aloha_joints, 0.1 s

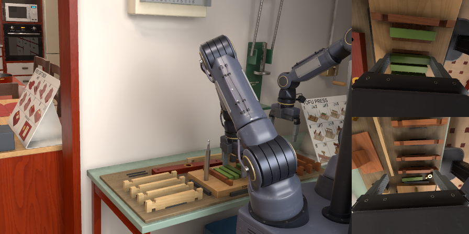R joints -7 20 -11 105 -19 56 94, 435 -265 953, 0 0 -100, -100 -4 0, 110. L joints -18 45 12 106 -33 40 -36, 412 -3 860, 1 -12 -99, -100 0 -1, 95. Torso joints 500. Base. Camera -591 919 1402, 81 -53 -25, -53 -84 5
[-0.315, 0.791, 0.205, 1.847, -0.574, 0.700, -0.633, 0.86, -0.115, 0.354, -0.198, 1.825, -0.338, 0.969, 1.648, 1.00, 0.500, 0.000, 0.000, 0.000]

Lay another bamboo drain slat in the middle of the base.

[-0.349, 0.815, 0.200, 1.820, -0.616, 0.761, -0.577, 0.72, -0.115, 0.354, -0.198, 1.824, -0.338, 0.971, 1.648, 1.00, 0.500, 0.000, 0.000, 0.000]
